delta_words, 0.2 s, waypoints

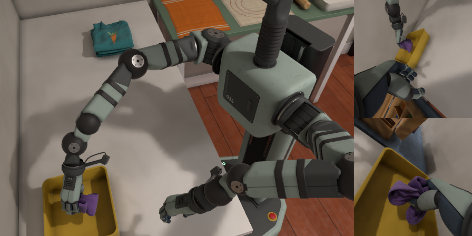R -297 931 443, 0 100 0, -19 0 -98, 5, tips 12 43 101, 18 60 105, 3 62 105, -10 59 103. L 0 864 381, -1 100 0, 100 1 -9, 31, tips 12 -18 104, 18 -61 105, 3 -61 106, -11 -61 102. Base. Camera 1001, 0 76 64, 100 0 0

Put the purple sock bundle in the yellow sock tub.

R down 20 tipaway 0 close 5t504510495i500490498m500497499r500500500 L right 0t500500500i500500500m500500499r500501500 B500500500
